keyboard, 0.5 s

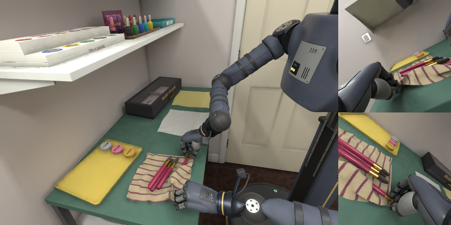R 57 545 577, -3 100 1, -86 -3 51, 10, tips 15 33 125, 21 58 126, 4 58 126, -12 58 121, -28 58 109. L 6 534 373, -56 75 34, 76 63 -15, 0, tips 14 -41 125, 21 -46 124, 4 -48 126, -13 -47 122, -27 -49 109. Base. Camera 1021, -3 50 87, 100 6 0

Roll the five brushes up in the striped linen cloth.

R> x10 thumb 2 25 -9 index -1 -16 -5 middle 1 -4 -2 ring 0 -5 0 little 0 -3 0
